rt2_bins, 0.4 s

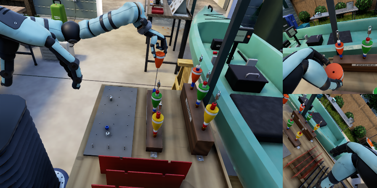R 408 -229 446, 0 0 -100, 100 0 0, 81, tips 13 -10 103, 18 89 104, 3 90 105. L 721 219 258, 13 -49 -86, -94 -34 6, 23, tips 13 -13 105, 13 -60 105, 5 -38 53. Base. Camera 515 -477 616, 15 76 -63, 99 -14 7

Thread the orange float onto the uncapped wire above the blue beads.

0 128 128 128 128 128 128 0 128 128 128 128 128 128 128 128 128 128 128 110 128 128 128 231 128 128 128 128 128 128 128 128 128 128 128 128
